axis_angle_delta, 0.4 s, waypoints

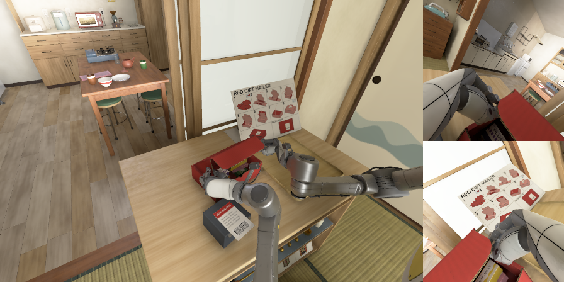R 652 -61 129, 79 47 -40, 51 -86 0, 1, tips 17 43 134, 26 62 137, 7 59 135, -11 46 60. L 630 176 129, 86 -32 -40, -35 -94 -1, 0, tips 17 -40 135, 27 -57 137, 6 -55 134, -11 -46 60. Base. Camera 195 460 667, 67 -44 -60, -54 -84 1

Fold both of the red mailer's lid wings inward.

right position: -0.3 0.0 -1.2; rotation: 0.07 0.24 0.97 2.4; gripper: 0.0; thumb: -0.1 1.3 -0.5; index: -0.2 -1.1 -0.4; middle: -0.1 -0.7 -0.3; ring: 0.0 -0.1 0.1
left position: -0.3 -0.2 -1.2; rotation: 0.00 0.25 -0.97 2.8; gripper: 0.0; thumb: 0.2 -1.6 -0.5; index: -0.3 1.0 -0.4; middle: 0.0 0.3 -0.1; ring: 0.0 0.1 0.0
base: 0.0 0.0 0.0
